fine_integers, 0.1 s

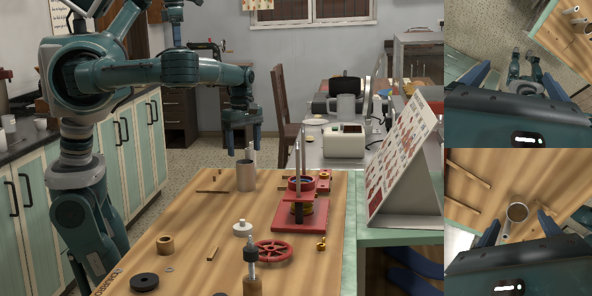R 470 -182 1014, 0 -1 -100, -91 -41 0, 78. L 316 157 1294, 0 0 -100, 0 -100 0, 110. Base. Camera 243 -1668 1442, 11 96 -27, 99 -13 -6
46992,-18210,101378,26357,-17018,57,7821,31608,15730,129439,31393,29,6,11000,0,0,0

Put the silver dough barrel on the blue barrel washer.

47014,-18238,100877,26384,-17031,25,7821,31599,15692,129440,31393,30,6,11000,-3,-1,1
